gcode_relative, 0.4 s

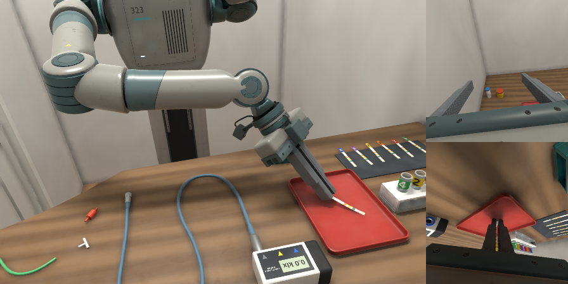R 646 310 26, 40 52 -75, -71 70 11, 5. L 559 529 380, 95 10 -30, 11 -99 3, 128. Camera 1103 66 468, -84 5 -54, 11 99 -8

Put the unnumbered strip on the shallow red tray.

T1 G91 G1 X0.0 Y0.0 Z0.0 A0.0 B0.0 C0.0 S16.3
T2 G91 G1 X-0.1 Y0.3 Z-0.1
